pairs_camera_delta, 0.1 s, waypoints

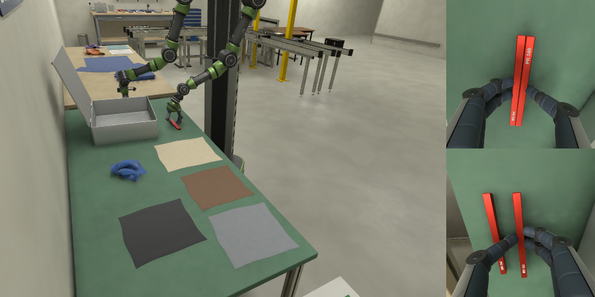R -717 -323 2036, -5 86 50, 48 46 -75, 6, tips 0 -12 144, 12 12 146, -12 11 146. L -322 -167 1822, -4 86 51, -85 24 -48, 18, tips 0 16 144, 12 -18 146, -12 -19 146. Base. Camera 817, 4 -86 -51

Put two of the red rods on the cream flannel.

R: position x=+2 y=+4 z=+5 rotation rx=+0.1 ry=-0.2 rz=-0.1 grip=-6 thumb thumb_x=+0 thumb_y=+10 thumb_z=-4 index index_x=+0 index_y=-10 index_z=-4 middle middle_x=+0 middle_y=-10 middle_z=-4 | L: position x=+0 y=+0 z=+0 rotation rx=-0.1 ry=-0.1 rz=+0.2 grip=-14 thumb thumb_x=+0 thumb_y=-18 thumb_z=-8 index index_x=+0 index_y=+17 index_z=-6 middle middle_x=+0 middle_y=+15 middle_z=-6
